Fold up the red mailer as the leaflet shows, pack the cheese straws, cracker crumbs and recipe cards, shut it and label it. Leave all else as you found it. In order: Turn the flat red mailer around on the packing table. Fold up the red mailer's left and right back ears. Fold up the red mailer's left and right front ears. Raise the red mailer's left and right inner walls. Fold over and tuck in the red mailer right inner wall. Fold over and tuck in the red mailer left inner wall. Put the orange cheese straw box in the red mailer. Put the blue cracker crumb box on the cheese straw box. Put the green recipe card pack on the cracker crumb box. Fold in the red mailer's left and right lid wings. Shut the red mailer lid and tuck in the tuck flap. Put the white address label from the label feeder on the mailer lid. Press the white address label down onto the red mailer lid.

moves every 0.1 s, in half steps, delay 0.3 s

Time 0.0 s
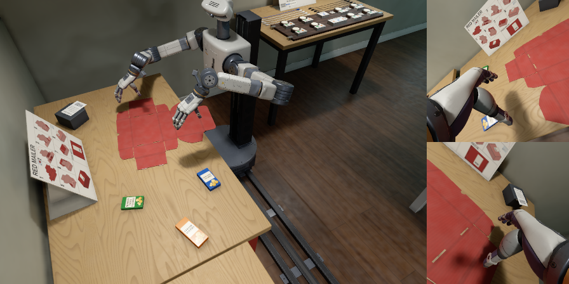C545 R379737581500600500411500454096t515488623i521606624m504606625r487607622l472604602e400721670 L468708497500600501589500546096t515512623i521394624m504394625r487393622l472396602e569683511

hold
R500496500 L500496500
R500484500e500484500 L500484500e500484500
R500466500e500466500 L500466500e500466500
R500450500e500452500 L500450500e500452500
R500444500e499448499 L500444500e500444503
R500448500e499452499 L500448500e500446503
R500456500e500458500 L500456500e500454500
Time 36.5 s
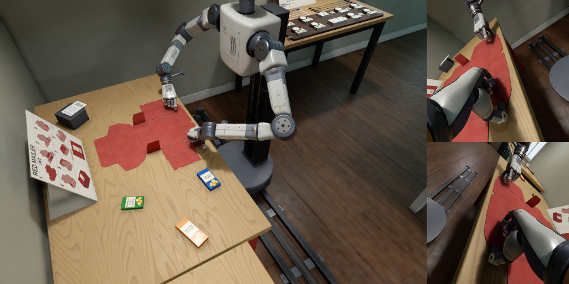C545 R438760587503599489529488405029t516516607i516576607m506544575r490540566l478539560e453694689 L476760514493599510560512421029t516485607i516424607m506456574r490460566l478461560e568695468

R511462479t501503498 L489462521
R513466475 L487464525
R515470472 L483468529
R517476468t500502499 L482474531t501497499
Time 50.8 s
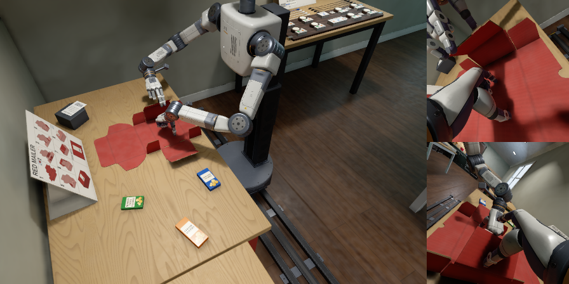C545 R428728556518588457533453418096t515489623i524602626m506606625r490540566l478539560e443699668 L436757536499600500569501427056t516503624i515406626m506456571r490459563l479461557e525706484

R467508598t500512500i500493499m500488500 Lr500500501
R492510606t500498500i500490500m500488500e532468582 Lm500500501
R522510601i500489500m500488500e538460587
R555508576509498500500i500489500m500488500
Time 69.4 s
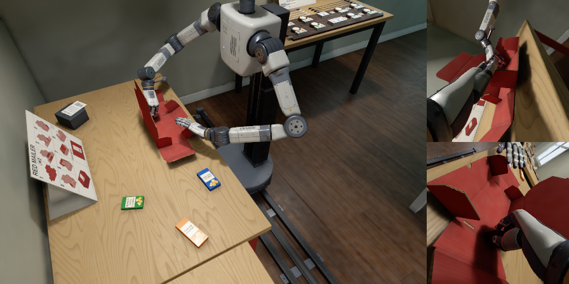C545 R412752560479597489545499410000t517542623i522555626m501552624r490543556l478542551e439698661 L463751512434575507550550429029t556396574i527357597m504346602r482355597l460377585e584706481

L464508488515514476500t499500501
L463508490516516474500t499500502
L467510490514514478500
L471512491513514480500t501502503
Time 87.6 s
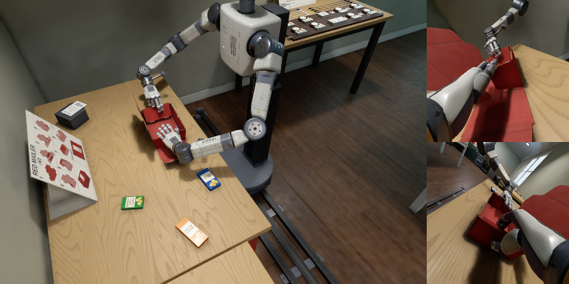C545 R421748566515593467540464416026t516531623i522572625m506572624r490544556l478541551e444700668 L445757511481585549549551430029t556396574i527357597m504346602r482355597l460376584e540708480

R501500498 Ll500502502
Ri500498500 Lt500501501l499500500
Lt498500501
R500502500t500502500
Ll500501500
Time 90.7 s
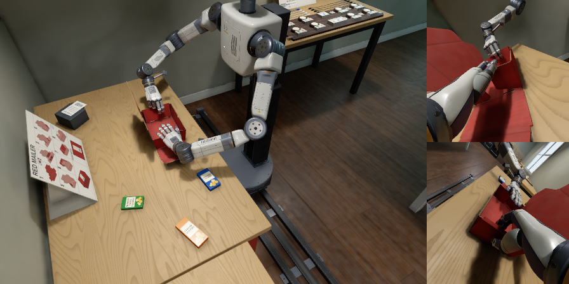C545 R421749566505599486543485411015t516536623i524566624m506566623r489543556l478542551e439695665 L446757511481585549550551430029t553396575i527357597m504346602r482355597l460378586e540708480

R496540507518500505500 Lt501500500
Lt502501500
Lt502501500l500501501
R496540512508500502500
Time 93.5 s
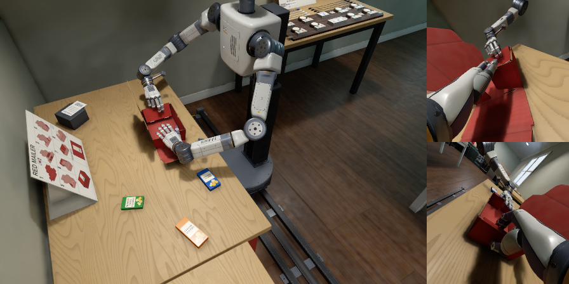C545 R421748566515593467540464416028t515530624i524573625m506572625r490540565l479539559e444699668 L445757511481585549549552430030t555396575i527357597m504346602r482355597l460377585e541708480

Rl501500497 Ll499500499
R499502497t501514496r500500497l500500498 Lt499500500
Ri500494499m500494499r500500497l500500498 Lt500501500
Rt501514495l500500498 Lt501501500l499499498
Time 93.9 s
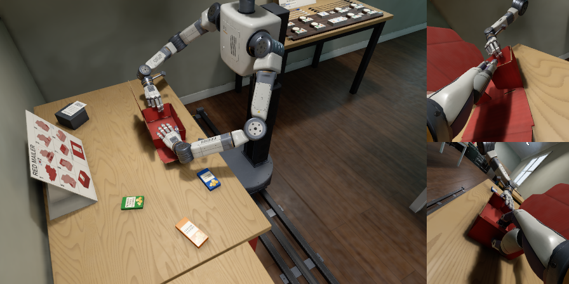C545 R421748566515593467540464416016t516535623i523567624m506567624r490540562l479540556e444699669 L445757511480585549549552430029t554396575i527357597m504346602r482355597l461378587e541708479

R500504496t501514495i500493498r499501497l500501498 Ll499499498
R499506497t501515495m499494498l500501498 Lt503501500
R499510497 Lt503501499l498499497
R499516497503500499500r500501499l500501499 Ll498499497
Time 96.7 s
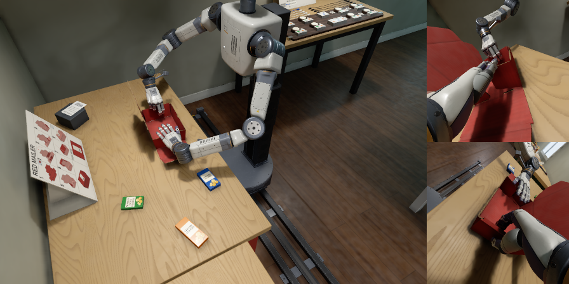C545 R421750566497600501543502410014t517536623i523566624m506565623r490543554l478541551e436692661 L446758511484586549547550428029t556396573i527357597m504346602r482355597l460376584e538708480

Rt499505499i500499500m500499500 L488526494
Rt499504499 L486528493t494500504
L484530492t493499504l498502502
L484530492
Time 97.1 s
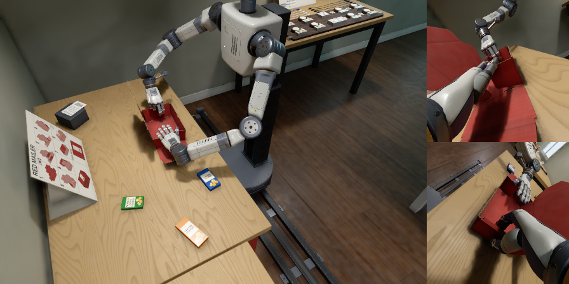C545 R421750566497600501543502410016t516535623i523566625m506566624r490543554l478541551e436692661 L445758510484585550545551427029t560396571i527357597m504346602r482355597l461377584e535707481

R498536508505502496500 L488530494t492500505
Lt497502505l498503504
Lt498502505
Rr500499503 Lt500503506l498504505
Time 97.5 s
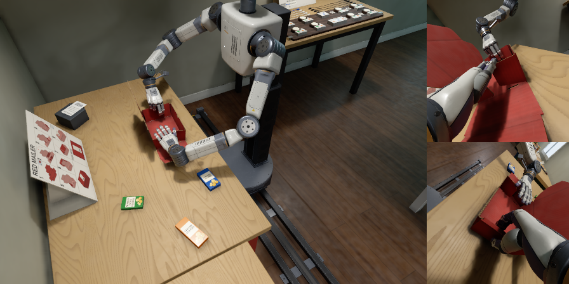C545 R421750566496600501543502410016t516535624i523566625m506566624r490543554l478541551e436692661 L442759509483585550545551427027t554394572i527357597m504346602r483355597l461377584e532707482

Lt501504506l498503503
Lt499503506l498503504
Lt500503504l498503504
Rl500500501 Lt503504504l498503504
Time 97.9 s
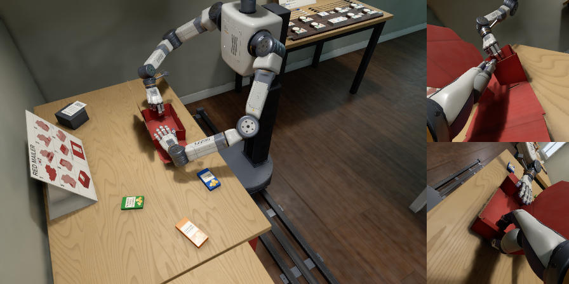C545 R421750566496600501542502409016t516535624i523566625m507566624r490543554l478541551e436692661 L442759509483585549544552427027t551394574i527357597m504346602r483355597l461377584e532707482

L500530500500500491500
Rt500504499 Lt506503502l498504505
Lt507503502
Lt507503501
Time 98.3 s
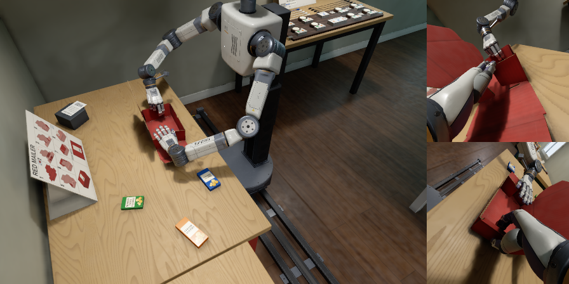C545 R421750566496600501543503410016t516535624i523566624m506565624r490543554l478541551e436692661 L442759509482585549544552427028t548395576i527357597m504346602r482355597l460375583e532707482

Rl501500500 Lt510504500
hold
Lt510504500l497506506
hold
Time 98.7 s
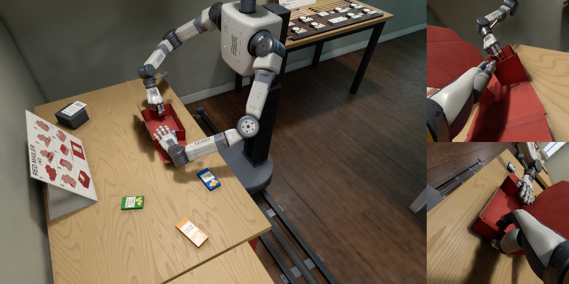C545 R421750566496600501543503410016t516535624i523566624m506565624r490543554l478541552e436692661 L441758508482585549544552427028t550395576i527357597m504346602r482355597l460375582e532707482

L504536502
L505538503l498506505
L509538505t509505502
L511540506l498505505
L514540507l498503503
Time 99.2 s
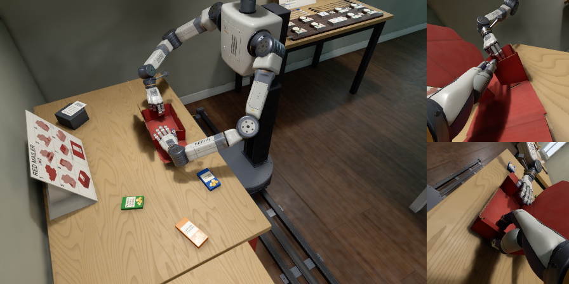C545 R421750566496600501543503410016t516535624i523566624m506565624r490543554l478541552e436692661 L441759508482585549545552427028t552395574i527357597m504346602r482355597l460377585e532707482

L517540507t512506503l499502503
L519540507
L520540506t513507504
L518540505t514508504l500504505
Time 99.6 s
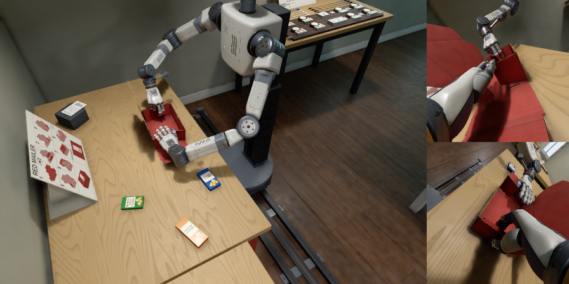C545 R421750566496600501543503410016t516535624i523566624m506565624r490543554l478541552e436692661 L442759509482585549545552427027t550394573i527357597m504346602r482355597l459378585e533708482

R497532510 L516538504t514508505l500504506
Lt515509505l501505507
Lt513508506l500506507
Lt512508506l500505506
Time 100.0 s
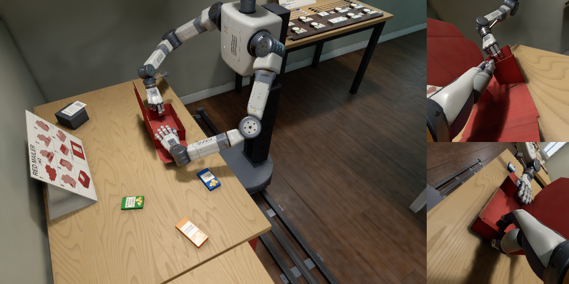C545 R421750566496600501543503410016t516535624i523566624m506565624r490543554l478541552e436692661 L444759510483585550546552428026t547393572i527357597m504346602r482355597l459377584e535708482

L511542501l499506506
Rr500499502 Lt512508506l499505505
R500520509498504490500t500501500r500500501 L509542500t511508507l499505505
R503508508490506488500t500499500i500501500m500501500 L507540499
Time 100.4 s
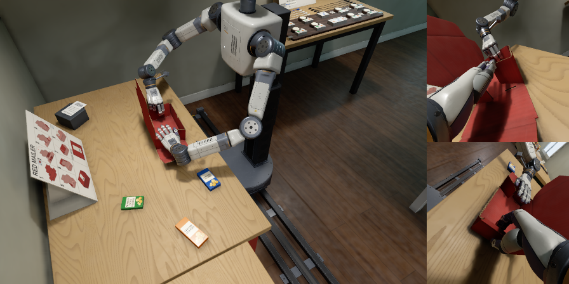C545 R421750566496600501543503410016t516535624i523566624m506565624r490543554l478541552e436692661 L444759510482585550546552428028t550394573i527357597m504346602r482355597l460377586e535708481

R503500508480504483500t500497500i500503500m500503500 L504540500t510508508
R501494507473502482500t501496500i500505500m500505500 L504540500t508508508
R497492505468502483500t501496500 L503540499t506507508
R495494502467502485500t500497500i500502500r500500499 L502542496t505507508l498503503
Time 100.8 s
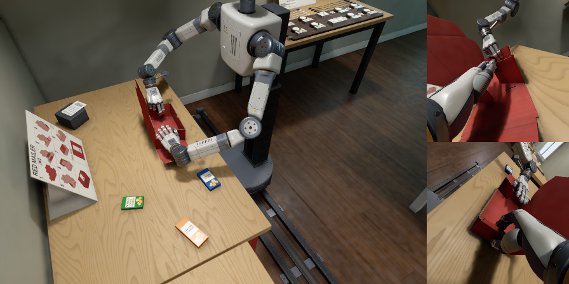C545 R422750566500600497541497409019t515533624i523567625m507567625r490543555l478541552e436693663 L444759510483585550546552428028t551395573i527357597m504346602r482355597l461378586e535708481

R494500499472502485500 L502542496t505506507
R495504497475500487500 L502540496t504506507
R495504497484500492500m500499499 Lt504505506
Lt503504506
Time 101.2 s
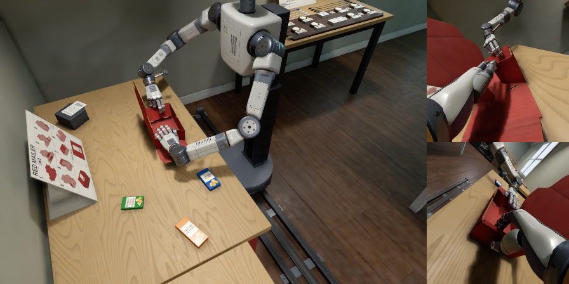C545 R422748566510596476539474412028t516529624i523572625m507572625r490543554l478541552e441696668 L443759510482585550545552428029t550395575i527357597m504346602r482355597l461377585e534708482

Rt500501500 Ll498505505
Lt502504505
Rm500498500 L506540501t504504504l497505505
Lt507505504
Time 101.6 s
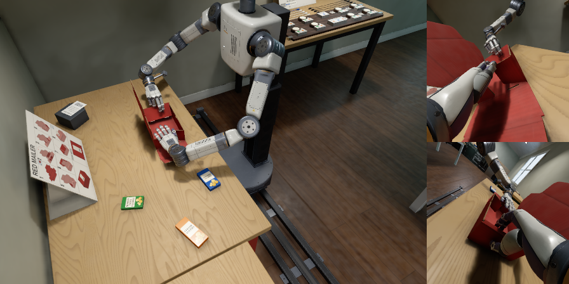C545 R422747566514593467538464415029t516528624i523573625m507572624r490543554l478541552e444699670 L442759509482585550545552427029t548395577i527357597m504346602r482355597l461377584e533708482

R496506495i500499500 Lt507505504l498504505
R494508495t500502499 Lt508505503l498504505
R492508494
Lt507504503l499506507
Lt507504502
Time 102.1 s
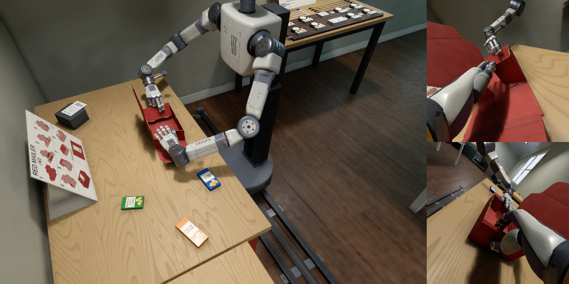C545 R422747566514593467538464415029t516528624i523572625m507572624r490543554l478541552e444699669 L442759509481585550544552427028t548395576i527357597m504346602r482355597l460377584e533708482

Lt506503502l499507508
Ri500499499m500498499 Lt505503502
Lt505502502
hold
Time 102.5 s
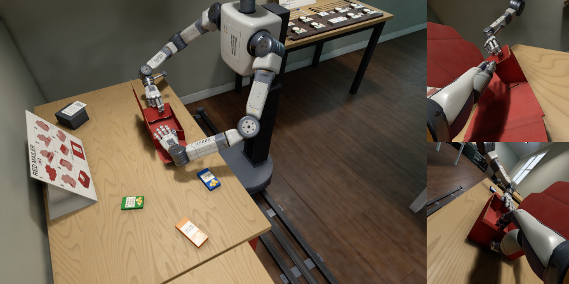C545 R422748566514593467538464415028t516529624i523572625m507572624r490543554l478541552e444699669 L442759509481585549544552427029t548395576i527357597m504346602r482355597l460376583e533708482

Rt498497501i500498501m499501501r500497512l501498508 Lt503502502
Rm499502501 L509540500t503502502
Ri500501501
Rt501509498i500498500m500497500r500500502l500500501
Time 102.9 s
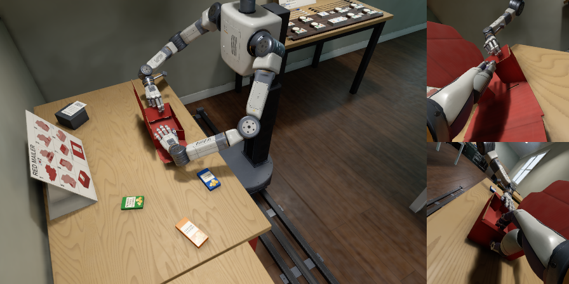C545 R422748566514593467538464415028t516528624i524572624m507571624r490543554l478541552e444699669 L442759510481585549544552427028t549395575i527357597m504346602r482355597l460376584e534708482

R495508497t502519495i499494499m500492498r500501498l500500497 L509538500l499507507
Rt503525491i499489497m500488496r500500497l501500497
R496508495t502521492r500500497 Ll499507507
R497510496t501520493i499491498m500491498r500500497l501501498
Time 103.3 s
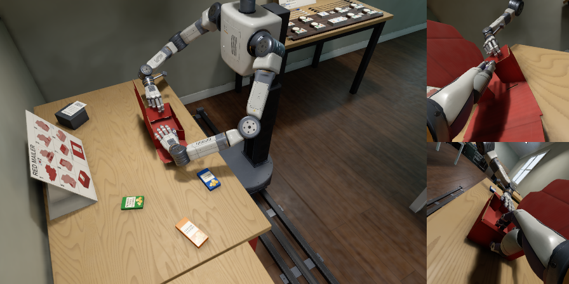C545 R422748566514593467538464415030t515527624i524572625m506572625r490540565l479539559e444699669 L442759510480585549544552427027t548394574i527357597m504346602r482355597l460376584e534708482

R498512495m500495499l500500498 Ll499506506
R498516495503500499500t501519493r500500497l500500498
R499520493505500498500t501520492i500496499m500496499r500500497l500500498
R500524491511500501500m500496499r500500497l500501498
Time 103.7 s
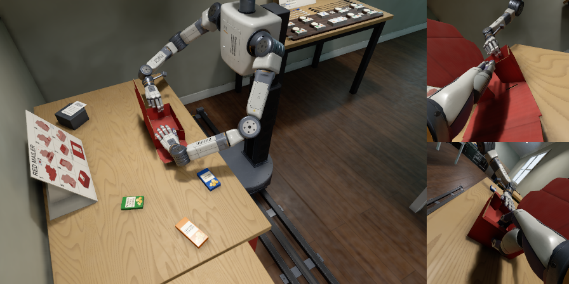C545 R422748566514593467538464415011t516536622i523562623m506562622r490541562l479540556e444699669 L443759510481585549544552427027t547394574i527357597m504346602r482355597l460378586e534708482

R500526491516500504500t501519493r500500497l500501498e487492491
R500528491521500504500t502519493i500497499m500496499r500501498l500501498e483488489 Lt506504503
R500530491521500504500r499501498 L504538497l498505505
R500532491522500505500r499501498
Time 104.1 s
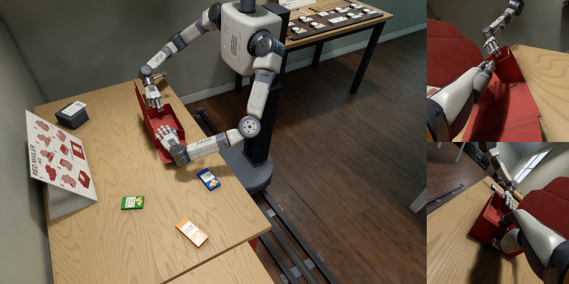C545 R421749567512594469539467414006t516538622i523559623m506559622r490542560l479540554e444699669 L443759510481585549544552427027t547394574i527357597m504346602r482355597l461379587e534708482

R500532491523500503500i499496499l500501499 Lt505503504l498504505
R500534491523502503500r500499499 Lt506504504
R502534492523502503500r500499499 Lt505503504l498504504
R501536494523500503500 Ll498504504
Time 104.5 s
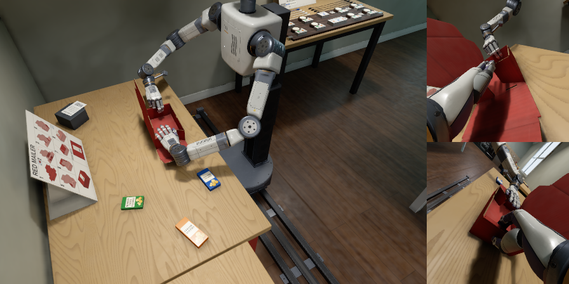C545 R421749567505598481540480411005t517539622i523559623m506559623r490544557l479541552e440695667 L443759510481585549544552427027t547394574i527357597m504346602r482355597l460379587e534708482

R501536494521498502500 Ll498504504
R500536496520500501500 Lt506504503l498504505
R500534496516500499500 Lt505504503
Ll499505506
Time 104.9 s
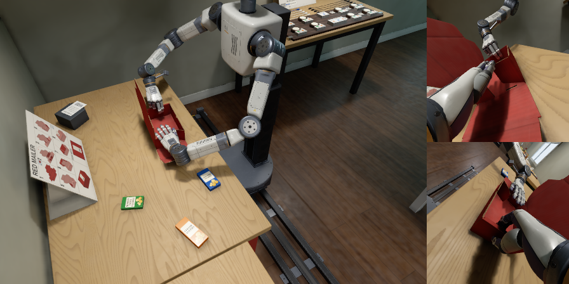C545 R421749567500600493540494409005t517540622i523559623m507559623r490544554l478542551e437693664 L443759510481585549544552427027t547393574i527357597m504346602r482355597l460377585e534708482

R499534497506500497500 Lt507504503l499507507
Lt506503503l499508508
hold
Ll498504504
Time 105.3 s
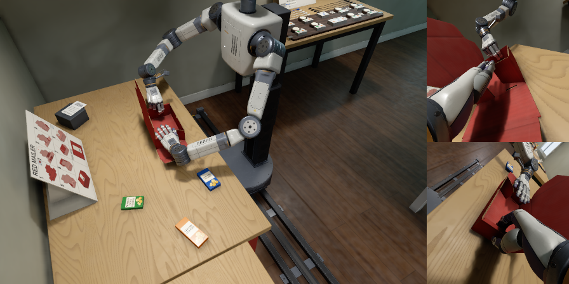C545 R421750567497600501540502409004t517539622i523559623m506559622r490543554l478542551e436692662 L443759510481585549544552427027t546394574i527357597m504346602r482355597l460375583e534708482

Rt501516494 Lt507504504l498504504
R499530497t500508497i500498499m500498499r500500501 L504532497l498503504
R499524497501500494500t500499500i500501500m500501500r500500501 L504522497l498504504
R499514497499500493500t500498500i500503500m500503500r500500501 L502510496t508505503l498504504
R498500499497500494500t500497500i500505501m500505501r500500501 L502500496t508505502
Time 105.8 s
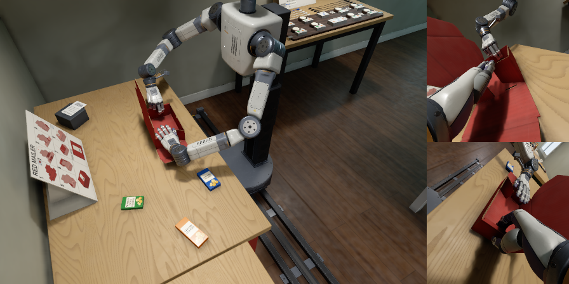C545 R421750567497600501540502409005t517539622i523559623m506559622r490543554l478542551e436692662 L443759510481585549544552427026t547393574i527357597m504346602r482355597l460378586e534708482

R497488501495500493500t500491500i500507501m500506501r500500503l500499502 L503478495t509505502e507484483
R497478501492500494500t499488501i501505502m500506502r500499503l500499503 L507456490500502496500t507503501e513476475
R500460500491502495500i501505502m500505502r500497507l501498506 L515438472498500499500t503500499l500499499e524470467
R502440496495504497500t499495501m500504501r500498507l501499504 L526434450495500504500t500498498l501497497e535468464
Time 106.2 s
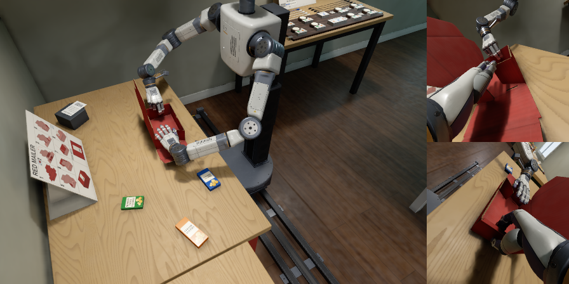C545 R421749566499600499541499409013t517535623i523563623m507563623r490543555l478542551e436692663 L443758509484586549546550427030t550396576i527357597m504346602r482355597l459380588e535708481

R507430483504510500500i500502500m500503501l500500503 L533438432495500506500t500498498l502496496e540466462
R510438463516514504500t499500501r500499504l500500502 L534442425495500506500
R520458445526518507500i500501500r500500502 L535446424493500505500t500499499
R523480438531518509500r500500502 L536450422493500505500
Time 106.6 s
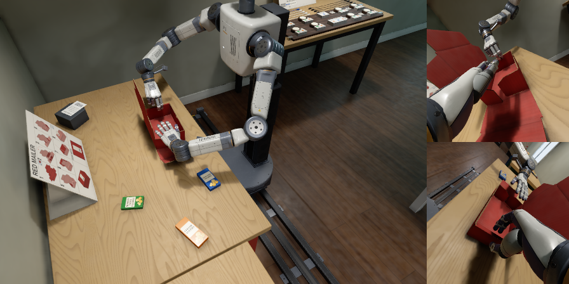C545 R421740566502600495539494408029t516524624i524568625m507569624r490541562l478540556e436690665 L447746502483587547545549425030t556397576i527357597m504346602r482355597l459379587e540703475

R525506439530518511500r500500501l501500501 L533472432495500506500
R522530444530516511500e484496409 L524504449t501500500
R514562460523512508500 L515528472
R506592480l500499501 L506530485
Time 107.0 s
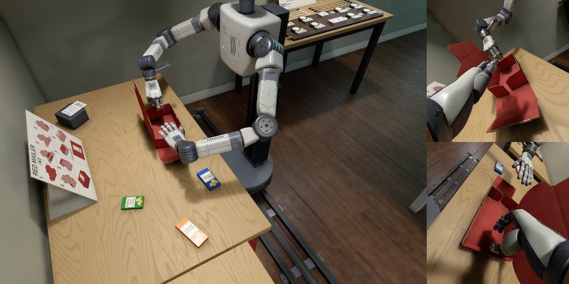C545 R425732556497599512528513405031t515524624i523570625m507570625r490541565l478540558e430686655 L454735487479588542543547423030t556396575i527357597m504346602r482355597l460377585e548696468

R502602496502502501500 L501522494498500499500t499500500
R501588503 L501510498t498499500
R502562501
R502538501 Lt500499500
